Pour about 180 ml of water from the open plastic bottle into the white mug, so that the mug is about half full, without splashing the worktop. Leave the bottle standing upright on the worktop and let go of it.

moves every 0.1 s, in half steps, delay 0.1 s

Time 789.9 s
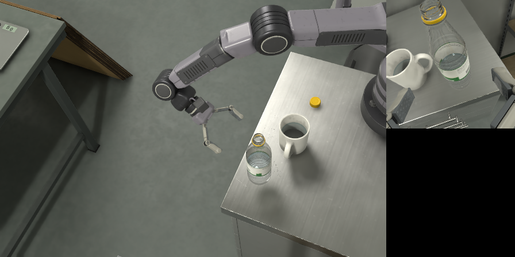C560 R493771397571554455447500415092

hold
hold
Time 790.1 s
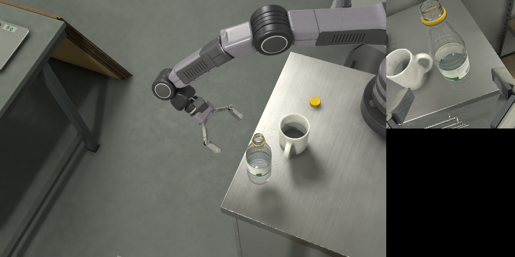C560 R493771397571554455447500415092

hold
hold
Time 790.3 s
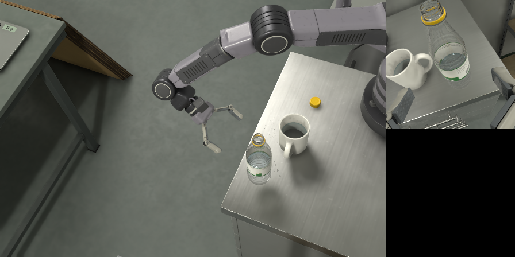C560 R493771397571554455447500415092

hold
hold
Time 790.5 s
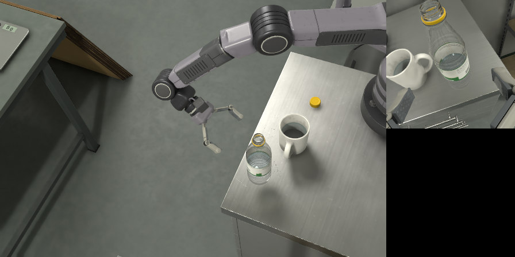C560 R493771397571554455447500415092

hold
hold
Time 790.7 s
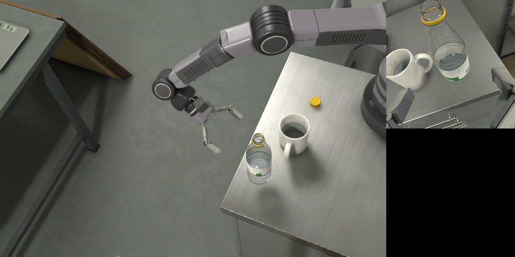C560 R493771397571554455447500415092

hold
hold
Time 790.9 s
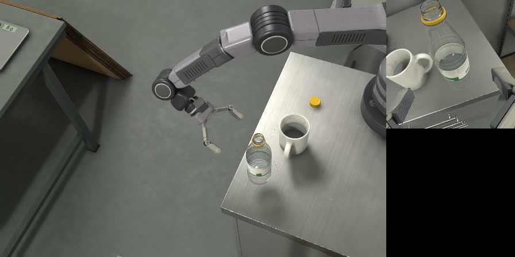C560 R493771397571554455447500415092

hold
hold
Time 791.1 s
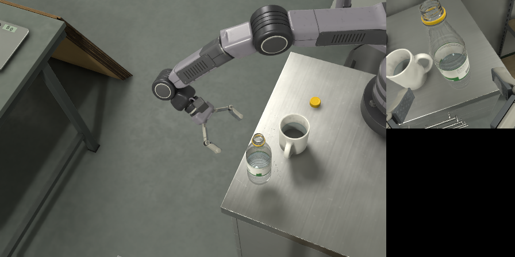C560 R493771397571554455447500415092

hold
hold
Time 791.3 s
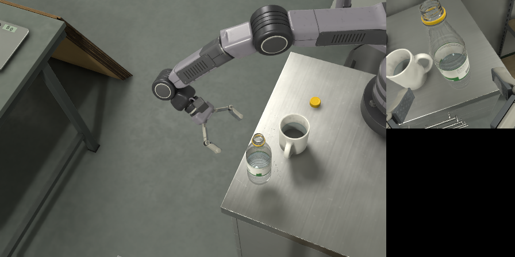C560 R493771397571554455447500415092

done
